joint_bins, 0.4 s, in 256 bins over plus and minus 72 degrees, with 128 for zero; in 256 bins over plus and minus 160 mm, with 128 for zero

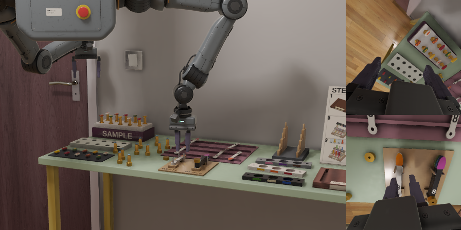R joints -31 88 -59 123 1 -34 105, 38 -407 61, 1 0 -100, -29 -96 0, 27. L joints 34 -16 -30 76 13 -114 22, 533 -44 283, 0 0 -100, 0 -100 0, 94. Torso joints 668. Base. Camera -1977 -113 582, 97 -12 -19, -13 -99 0

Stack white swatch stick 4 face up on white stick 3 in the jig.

129 137 129 119 126 145 56 72 128 128 128 128 128 128 128 255 128 128 128 128
